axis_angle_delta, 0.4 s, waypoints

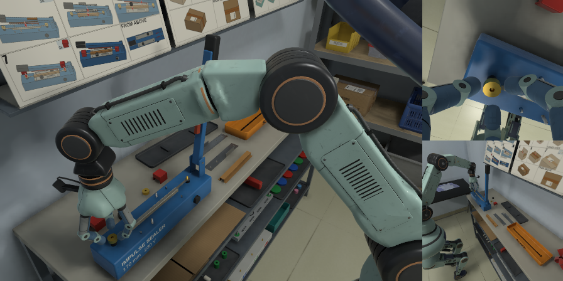R 477 255 941, 0 0 -100, -13 -99 0, 29, tips 0 -23 146, 19 11 147, -19 11 146. Base. Camera 50 498 1489, 47 -68 -57, -82 -58 1

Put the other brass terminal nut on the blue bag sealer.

position: 2.9 -5.1 1.6; rotation: -0.02 0.02 1.00 33.2; gripper: 3.0; thumb: 0.0 0.0 0.0; index: 0.0 0.0 0.0; middle: 0.0 0.0 0.0
